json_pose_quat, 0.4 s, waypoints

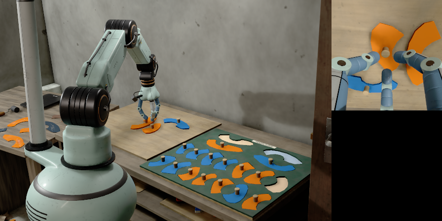R 538 332 71, 0 -1 -100, 46 89 0, 26, tips 0 -21 146, 19 10 146, -18 10 146. Base. Camera -707 -1081 817, 64 68 -36, 71 -70 -6
{"arm": {"position": [0.538, 0.332, 0.071], "rotation": [0.003, 0.239, 0.971, -0.002], "gripper": 0.026, "thumb": [0.000, -0.021, 0.146], "index": [0.019, 0.010, 0.146], "middle": [-0.018, 0.010, 0.146]}, "base": [0.000, 0.000, 0.000]}

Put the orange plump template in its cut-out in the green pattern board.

{"arm": {"position": [0.539, 0.329, 0.056], "rotation": [0.003, 0.230, 0.973, 0.000], "gripper": 0.025, "index": [0.018, 0.010, 0.146]}}
